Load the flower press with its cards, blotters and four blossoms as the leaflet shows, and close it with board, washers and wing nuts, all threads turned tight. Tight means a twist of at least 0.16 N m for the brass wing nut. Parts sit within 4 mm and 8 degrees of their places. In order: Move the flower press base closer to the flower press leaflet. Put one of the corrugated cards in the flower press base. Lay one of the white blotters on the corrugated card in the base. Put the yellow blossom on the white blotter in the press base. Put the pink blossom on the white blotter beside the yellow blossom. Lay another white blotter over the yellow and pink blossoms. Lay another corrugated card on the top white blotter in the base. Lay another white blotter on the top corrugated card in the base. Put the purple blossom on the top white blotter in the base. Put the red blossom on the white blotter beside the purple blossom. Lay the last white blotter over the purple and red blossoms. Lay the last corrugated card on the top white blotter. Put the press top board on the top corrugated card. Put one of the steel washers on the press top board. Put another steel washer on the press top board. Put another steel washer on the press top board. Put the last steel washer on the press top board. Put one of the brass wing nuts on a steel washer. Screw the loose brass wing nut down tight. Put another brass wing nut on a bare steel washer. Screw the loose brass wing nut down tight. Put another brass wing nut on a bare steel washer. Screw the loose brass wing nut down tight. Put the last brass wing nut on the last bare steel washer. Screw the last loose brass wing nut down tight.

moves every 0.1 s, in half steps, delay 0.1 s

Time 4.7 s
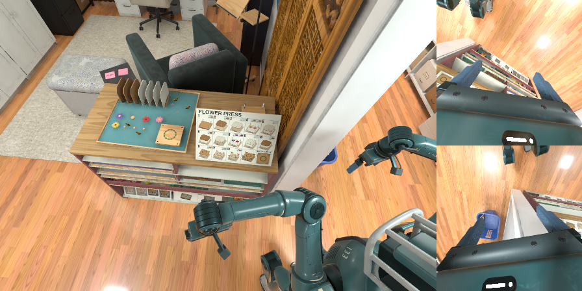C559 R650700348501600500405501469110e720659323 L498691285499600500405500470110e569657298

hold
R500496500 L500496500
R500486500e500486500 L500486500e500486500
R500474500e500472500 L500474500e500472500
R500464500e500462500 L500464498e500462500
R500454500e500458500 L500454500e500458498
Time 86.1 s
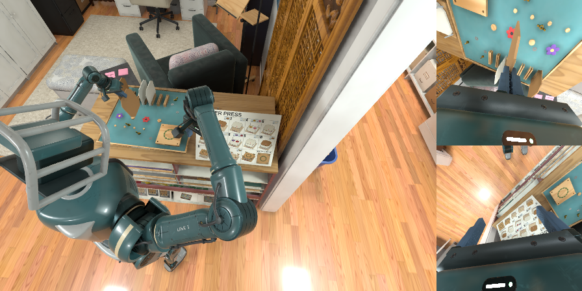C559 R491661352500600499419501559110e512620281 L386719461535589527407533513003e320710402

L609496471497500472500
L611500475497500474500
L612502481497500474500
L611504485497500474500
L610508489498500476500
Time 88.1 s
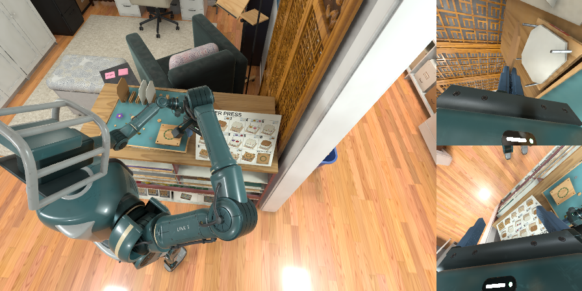C559 R491661352500600499419501559110e512620281 L479742466591536520462592505003e381726397

hold
hold
hold
L500500500500500498500
hold
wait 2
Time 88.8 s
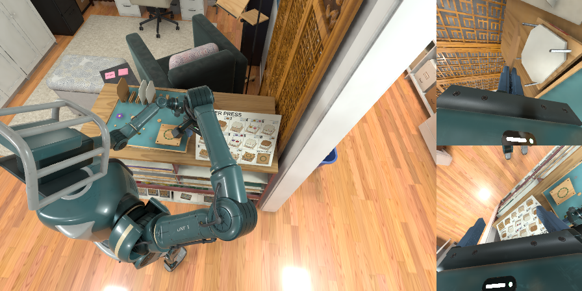C559 R491661352500600499419501559110e512620281 L479742467591536520463593505003e381726397

L496518501
L492536501500502500500
L494544501
L500540500
L502532500
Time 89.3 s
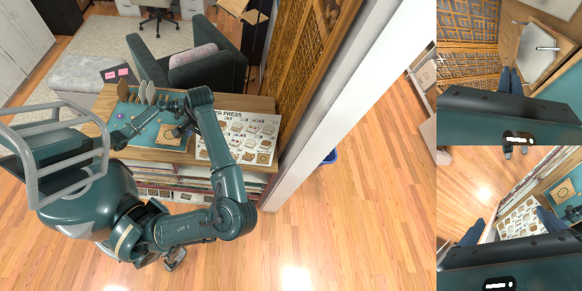C559 R491661352500600499419501559110e512620281 L478751467591535519463593505003e382727396

L504522499
L502514500
L502508502500500500513
hold
hold
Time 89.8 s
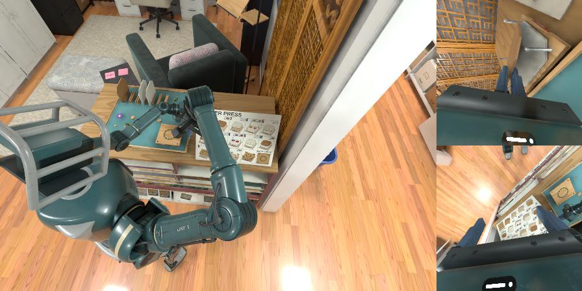C559 R491661352500600499419501559110e512620281 L479754467591536519463593505016e383726396

hold
L500500500502500500515
L502502500
L502506498500500500520
L502506500
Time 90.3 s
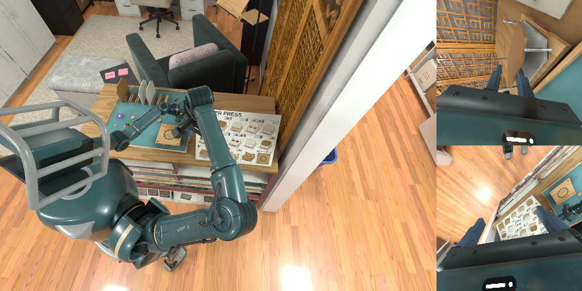C559 R491661352500600499419501559110e512620281 L479755467591535520463593506040e384726396

L500508500500500500520
L496504501
L490504502
L476502502
L468500504
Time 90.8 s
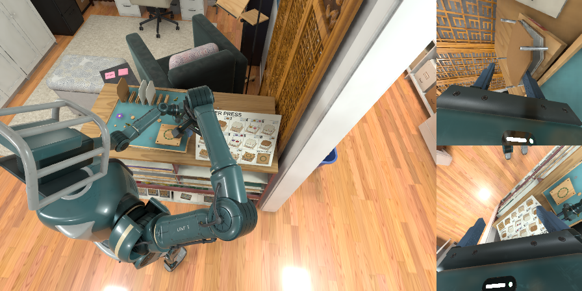C559 R491661352500600499419501559110e512620281 L476756467591535520463593506060e382727396

L478500502
L494500501
hold
hold
hold
hold
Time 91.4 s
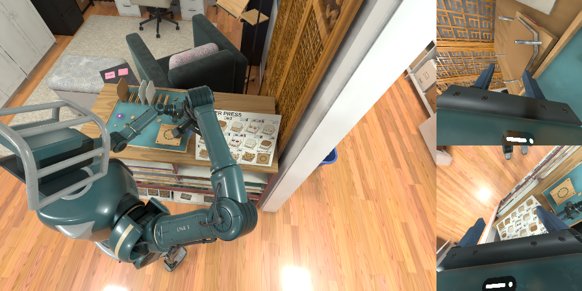C559 R491661352500600499419501559110e512620281 L474756467592535520463593506060e380728396

hold
L502498498
hold
L500500500
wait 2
L496470501
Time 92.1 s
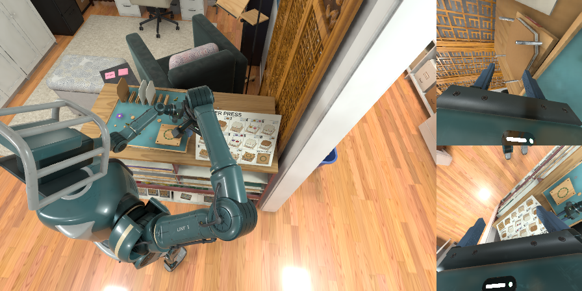C559 R491661352500600499419501559110e512620281 L474756467592535520463593506060e380728396

L490442502498498502497
L475436507500498512500
L460444514502500520496
L442462527504502532500
L424478537505502546494
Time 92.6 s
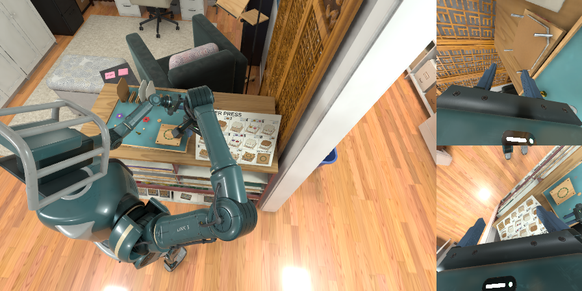C559 R491661352500600499419501559110e512620281 L465741471585549521449586507053e371726401

L412484541506500552500
L406482542506500552495
L404482543506500552500
L403478545506500552494
L402478543506502552500
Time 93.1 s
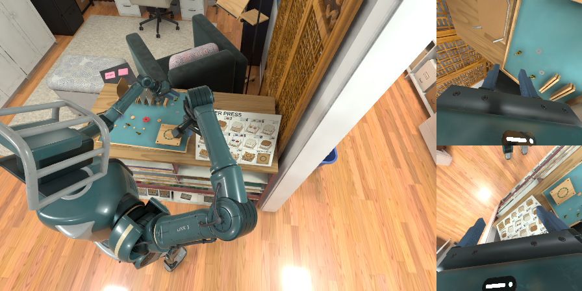C559 R491661352500600499419501559110e512620281 L439736483551582525414550511036e364712414

L400478543506502552495
L406480540506500552500
L410482539505500550500
L410484541505500540500
L412488541503500528500
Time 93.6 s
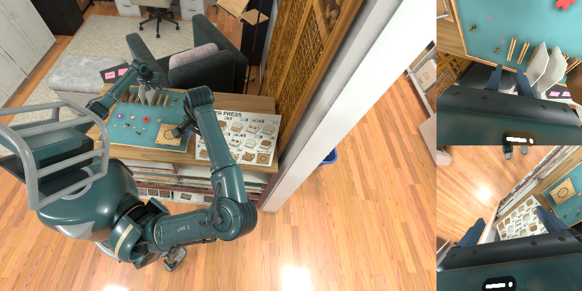C559 R491661352500600499419501559110e512620281 L412731495510595530401506513031e362699421

L424498537501500514500
L438508530501500506497
L465508517
hold
hold
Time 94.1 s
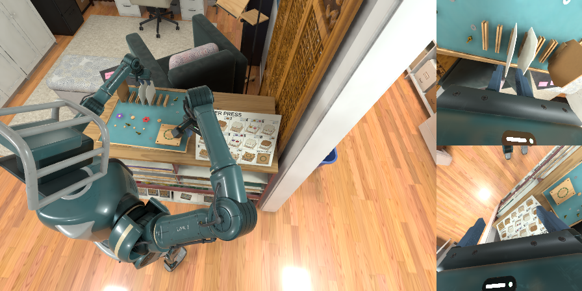C559 R491661352500600499419501559110e512620281 L399731501503595531401499513028e358696422

hold
L500502500
hold
hold
hold
L501518506500500498500
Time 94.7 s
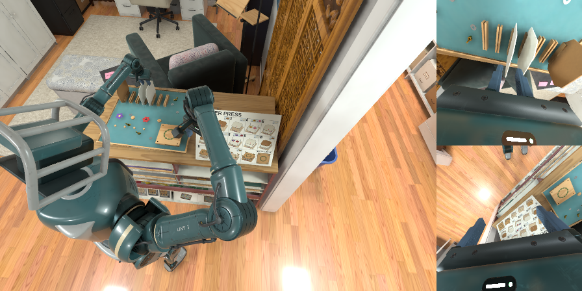C559 R491661352500600499419501559110e512620281 L399732501503595531401499513028e358696422

L502536512
L503542514498500498500
L502536512
L501522506
L501510504
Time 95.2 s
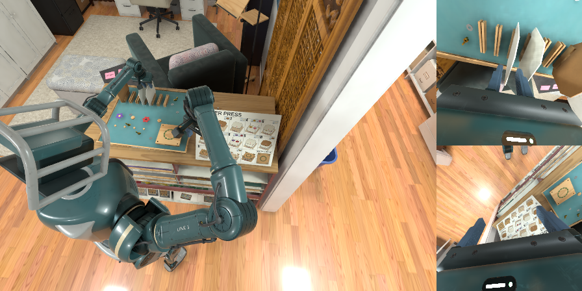C559 R491661352500600499419501559110e512620281 L399741504504595530401500513028e362697421

L500504502
hold
L500500500500500500472
hold
hold
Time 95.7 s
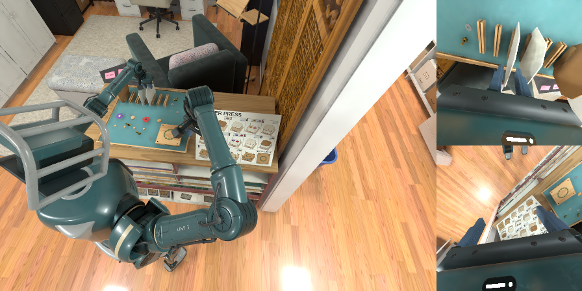C559 R491661352500600499419501559110e512620281 L399741504504595530401500513015e362697421

hold
hold
hold
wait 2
L502476500
L506450499500500498500
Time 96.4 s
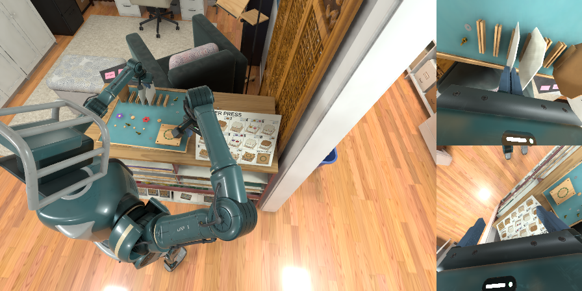C559 R491661352500600499419501559110e512620281 L399741504504595530401500513001e362696422

L528434497500504490500
L557434491503508481500
L581448487503512475500
L598464481502514469500
L603474474502512465500e515512495
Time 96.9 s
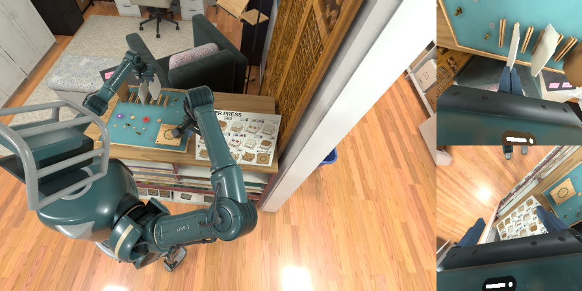C559 R491661352500600499419501559110e512620281 L414725502521593530403515520001e366694422

L602480469502512465500
L601486465499510464500
L602490460497508462500
L601498454496506460500
L597506451494504458500
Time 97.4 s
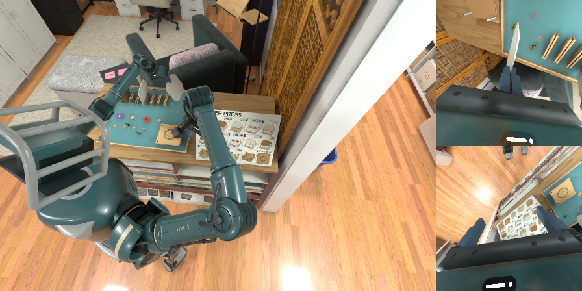C559 R491661352500600499419501559110e512620281 L442720492554580526417547529001e371701418

L592516448490502459500
L586522447488500459500
L581534444486496460500
L573544445484494460500
L566554449482494461500
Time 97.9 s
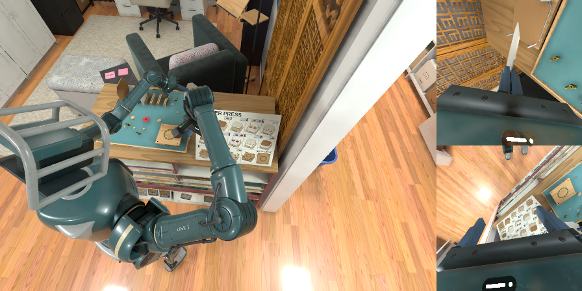C559 R491661352500600499419501559110e512620281 L467727477581556519441578521001e378717407

L555560455481492465500
L540556464483492473500
L528544474488492482500
L513526485494496491500
L503508495
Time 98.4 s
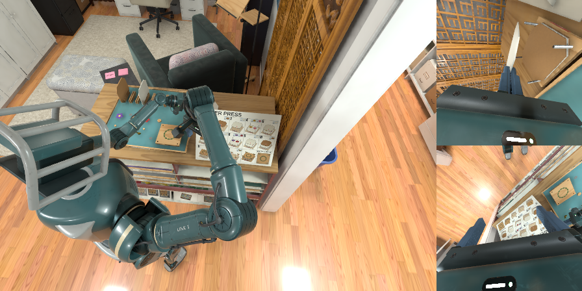C559 R491661352500600499419501559110e512620281 L479741466591536519463593505001e382726397

hold
L500500500500500500500
L500502500
L496518501
L494536499
L496542499
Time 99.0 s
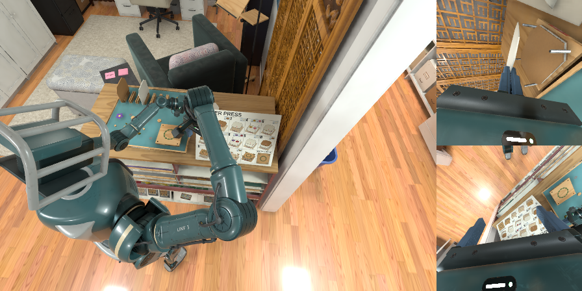C559 R491661352500600499419501559110e512620281 L478744466592535519463593505001e382727396

L500540500
L502530502
L504520499
L504512499
L502508500500500500515
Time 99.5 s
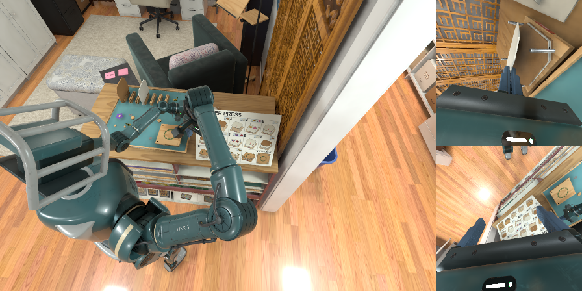C559 R491661352500600499419501559110e512620281 L479753466592535519463593505001e384727395

hold
hold
hold
L500500500500500500514
L502502500
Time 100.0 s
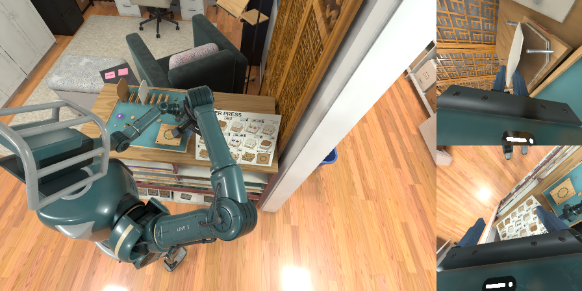C559 R491661352500600499419501559110e512620281 L479753466592535519463593505020e384727395

L502506500500500500519
L500506500
L498506500500500500521
L496504501
L492502501
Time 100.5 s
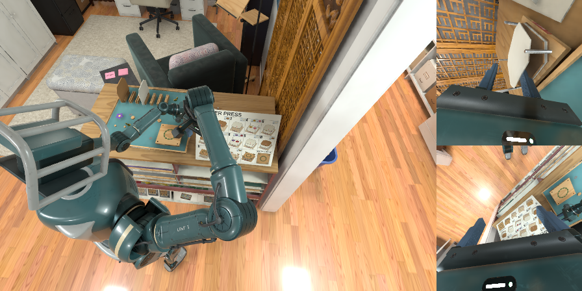C559 R491661352500600499419501559110e512620281 L479754466592535519463593505057e384727395

L478502504
L468502504
L478500502
hold
L500500500
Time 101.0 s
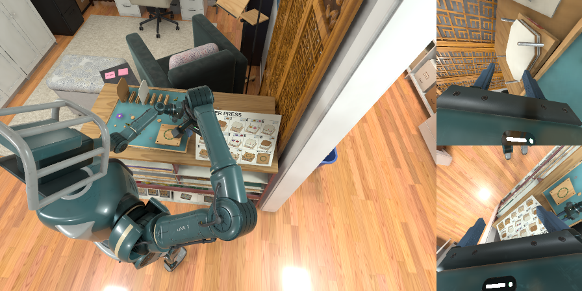C559 R490661352500600499419501559110e512620281 L474755467592535519463593505060e381729395

hold
L498494500
L494468501
L488442500500502502500
L472442501509508506500e463496517
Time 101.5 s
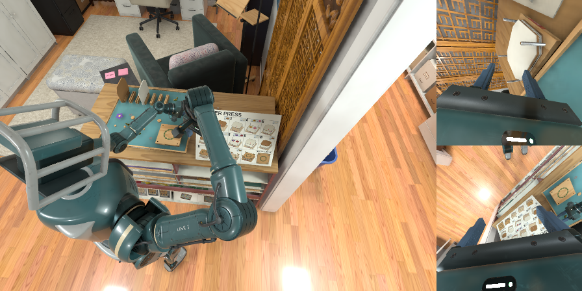C559 R491661352500600499419501559110e512620281 L473750467592535519463593505060e378729395

L451456501519514513500
L427482502528522519500
L411504501535526524500
L398512501537528525500
L393514502536528528500
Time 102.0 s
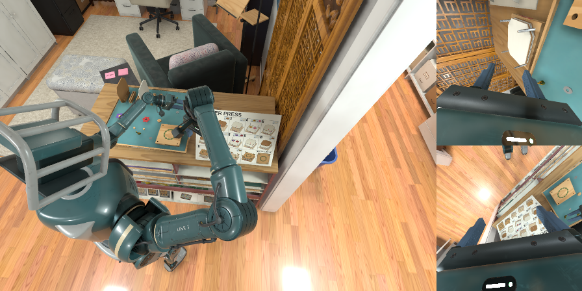C559 R491661352500600499419501559110e512620281 L454744467587547513452581534060e360728400

L391514502532524531500
L391514502528522531497
L391514504524522532497
L389512505522520532500
L389512505520518533500
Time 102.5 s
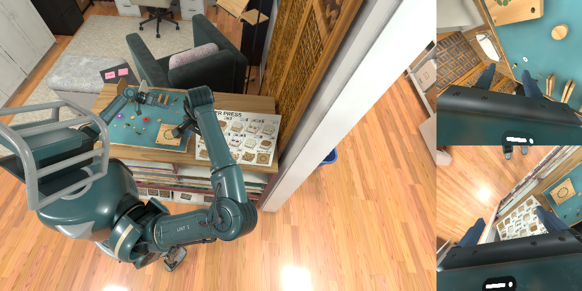C559 R491661352500600499419501559110e512620281 L423747468573567511444551565057e339722401

L389514505518516533500
L387514505515514536500
L387514505513512536500
L389514505509510537500
L387514503505508538500
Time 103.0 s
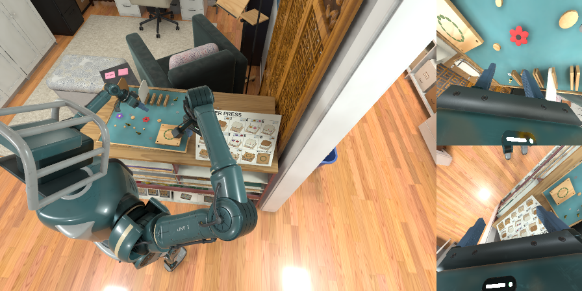C559 R491661352500600499419501559110e512620281 L392751470549586514442520579057e321713400

L387516503501506538500
L387518503496504542500
L390522500490500543500
L400524499483498540500
L426520498482496532500
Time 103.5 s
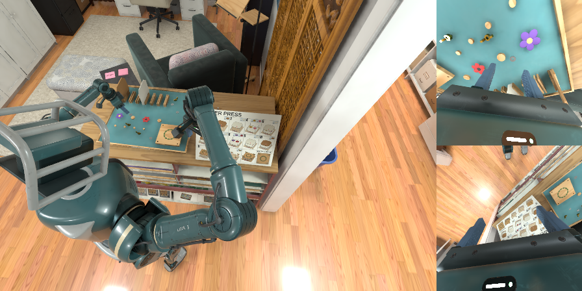C559 R491661352500600499419501559110e512619281 L361756470514599509442500581057e314703401

L455514498484494521500
L481508497490496510500
hold
L500500500500500502500
hold
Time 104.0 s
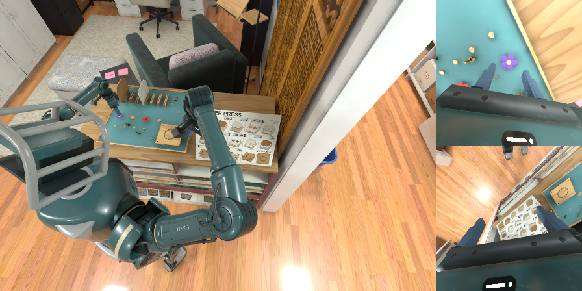C559 R491661352500600499419501559110e512619281 L352759470500600500439500579057e317703404

hold
L502522498
L501544496502500498500
L500548498
L500540500
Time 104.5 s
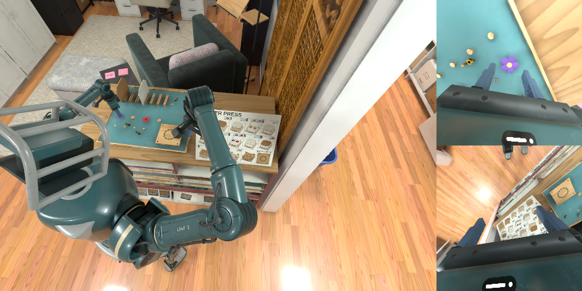C559 R491661352500600499419501559110e512619281 L352765470500600500439500580057e318705403

L502526500
L500514500
hold
hold
L500498500500500500497
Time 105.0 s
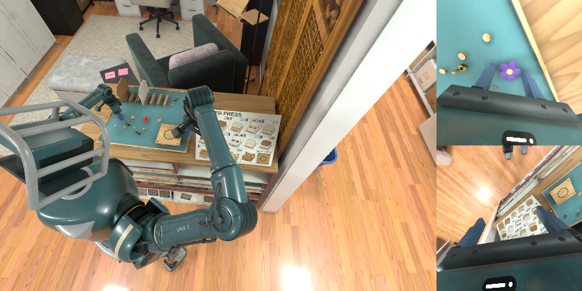C559 R491661352500600499419501559110e512619281 L352770470501600500439500580057e319707402

hold
L500500500500500500497
L500500502500500500497
L500500500500500500497
L500500500500500500497
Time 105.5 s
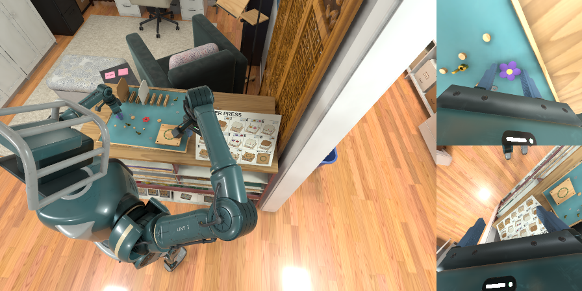C559 R491661352500600499419501559110e512619281 L352770470501600500439500580049e319707402

L500500500500500500497
L500500500500500500497
L500500500500500500497
L500500500500500500497
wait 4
L500472500
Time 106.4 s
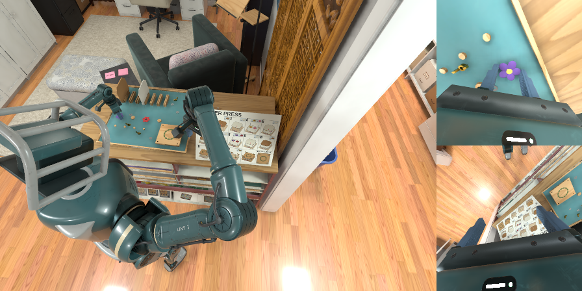C559 R491661352500600499419501559110e512619281 L352770470501600500439500580044e319707402

L502440502
L513422506
L522420508
L531416514
L538420517
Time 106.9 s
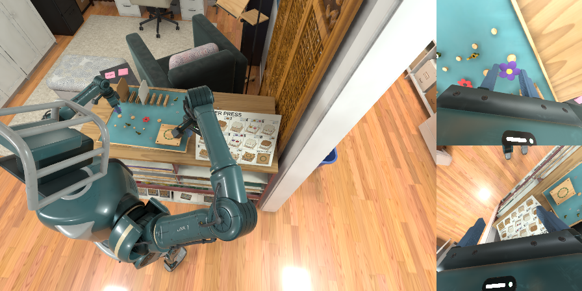C559 R491661352500600499419501559110e512619281 L356752471501600501439500580044e319701406

L536430516
L527446511
L513470506
hold
hold
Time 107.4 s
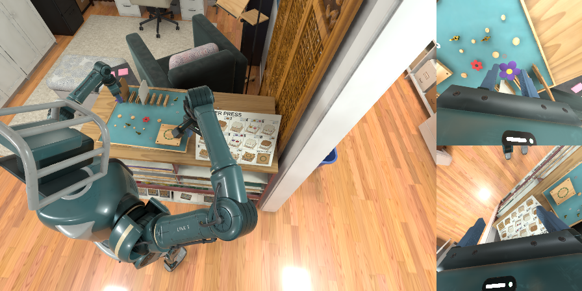C559 R491661352500600499419501559110e512619281 L363737474500600500439500580044e325699411

hold
hold
B499500499
B495496489
B488491472
B480486455
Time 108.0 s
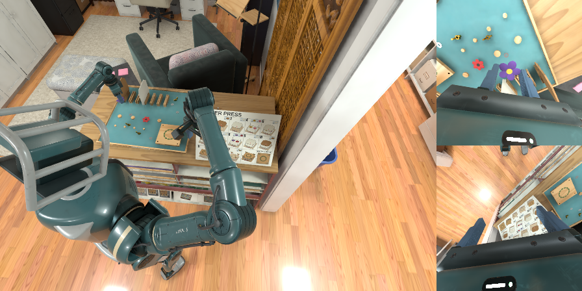C559 R492661346501600499421501562110e511619273 L369738473501600500443500582044e329699411

B476483446
B477483447
B481487457
B488492473
B498497488
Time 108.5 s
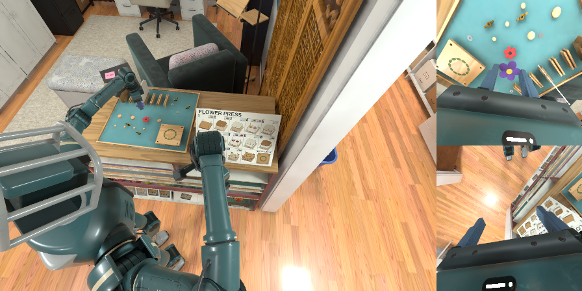C559 R497661314500600500433500574110e503620241 L398737461500600500458500591044e347699408

B511498486
B525496471
B537492453
B544489442
B546488438
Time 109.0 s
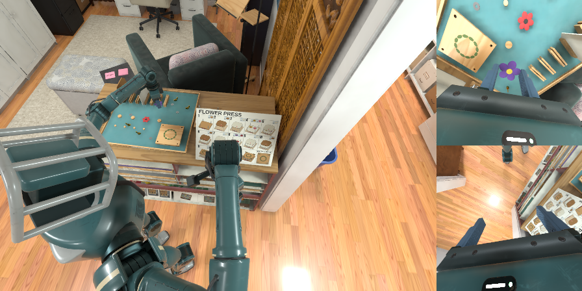C559 R513661309500600499444501583110e509619234 L434738467501600500470500595044e377699420

B545489440
B538491448
B528494462
B515497479
hold
